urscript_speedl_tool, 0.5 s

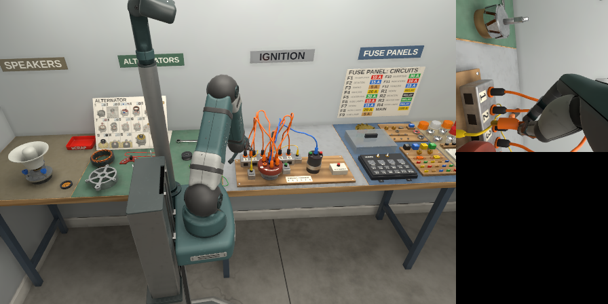R 92 867 1246, 58 73 36, -36 -17 92, 0, tips 16 38 125, 16 54 126, 6 45 63. Base. Camera 1895, -1 58 81, 100 2 0

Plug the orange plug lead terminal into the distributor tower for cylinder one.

speedl(in_tool([-0.065, -0.100, 0.014, 0.00, -0.30, 0.06]), a=5)
rq_move(255)
set_thumb([0.006, 0.030, -0.022])
set_index([0.009, -0.031, -0.023])
set_middle([0.000, 0.000, 0.000])
set_base([0.000, 0.000, 0.000])
